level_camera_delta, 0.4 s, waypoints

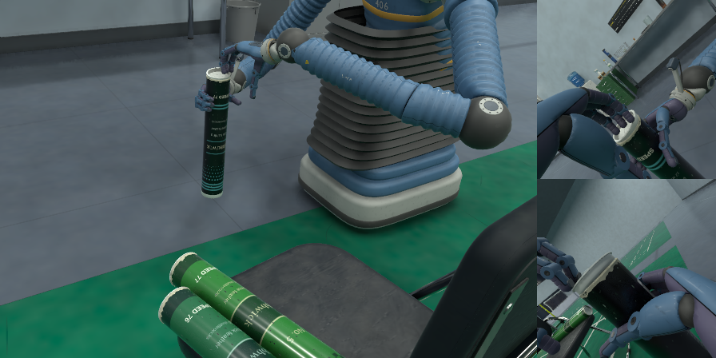R -87 582 1437, 38 -1 -92, -92 -4 -38, 64, tips 10 4 144, 22 84 142, 7 82 143, -10 87 137. L -48 511 1429, -37 88 29, 68 47 -57, 91, tips 12 22 140, 23 -82 142, 6 -85 142, -10 -80 138. Camera 1080, 3 50 86, 100 -7 0

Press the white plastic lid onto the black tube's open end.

R500500500500500500485t502519502i499483498m500494499r500494499 L498496500501500499495t503487502i500490500m500493500r500487500
